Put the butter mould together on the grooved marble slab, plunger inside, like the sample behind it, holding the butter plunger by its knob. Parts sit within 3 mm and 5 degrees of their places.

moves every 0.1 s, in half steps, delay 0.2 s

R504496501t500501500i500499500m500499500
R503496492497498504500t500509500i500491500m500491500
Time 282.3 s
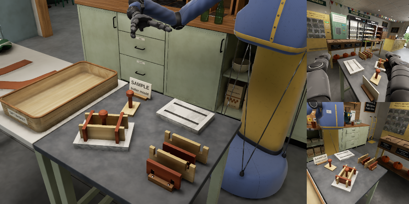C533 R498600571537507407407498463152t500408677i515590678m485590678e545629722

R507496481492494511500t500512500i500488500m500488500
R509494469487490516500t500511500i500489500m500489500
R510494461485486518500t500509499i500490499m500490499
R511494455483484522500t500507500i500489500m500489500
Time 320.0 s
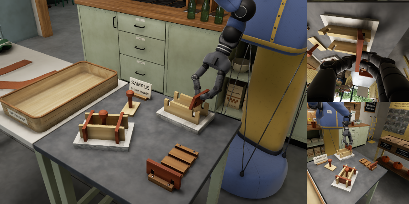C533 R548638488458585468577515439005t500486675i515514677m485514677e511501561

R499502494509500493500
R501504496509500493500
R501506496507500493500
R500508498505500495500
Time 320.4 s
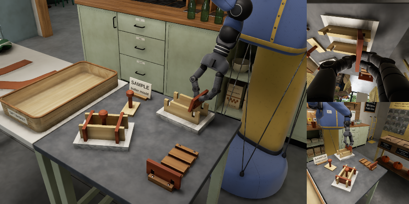C533 R547639486463590475578515440005t500486675i515514677m485514677e509503563

R500508498505500497500
R502508498
R504508499
R504510501
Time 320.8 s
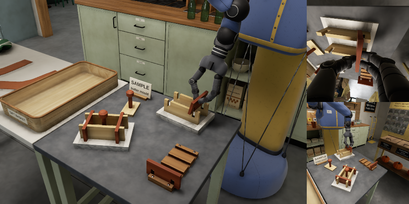C533 R547641486467592478579515440005t500486675i515514677m485514677e508504564

R502508500
R502508500
R507506497
R509506495
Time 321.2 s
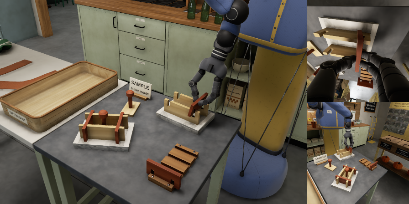C533 R547643486467592479579515440005t500486675i515514677m485514677e508506563

R509504495498500498500
R504502501493500493500e477510529
R497502504490500488500
R495504505486500484500
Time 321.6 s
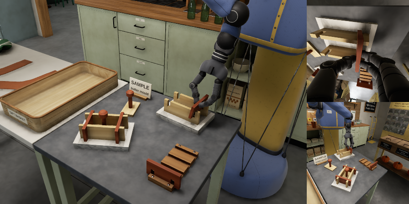C533 R548645485467592478579514440005t500486675i515514677m485514677e508508562

R495506505486500484500
R497508504490498486500
R500510502493498491500
R502510500
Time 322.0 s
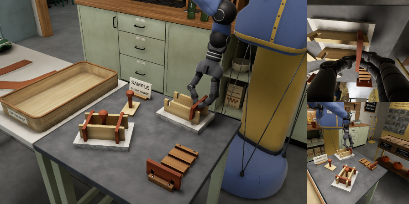C533 R547646486477592470580501439005t500486675i515514677m485514677e499512574

R504508501
R504510501
R502510500
R502508500
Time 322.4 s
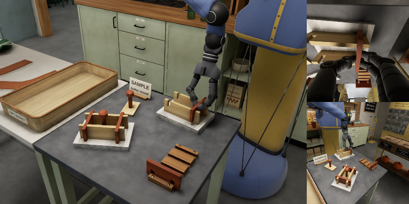C533 R547649486481592467580496440005t500486675i515514677m485514677e496516578

R502506500
R502506500
R502506500e500504498
hold
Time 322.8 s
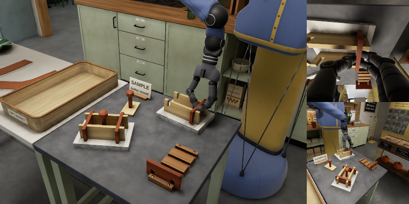C533 R547651486481592467580496440005t500486675i515514677m485514677e496518578

hold
Rt500524487i500477489
Rt500512495i500489496m500488495
Rt500499500i500500501m500500501
Rt500498500i500502500m500502500
Rt500497500i500503500m500503500
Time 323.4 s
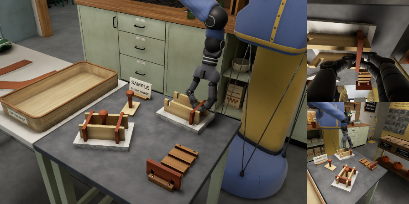C533 R547652486481592467580496440006t500486675i515515678m485515677e496518578

Rt500498500i500503499m500503499
Rt500498500
hold
Rt500498500i500501500
Rt500497501i500501501m500501501
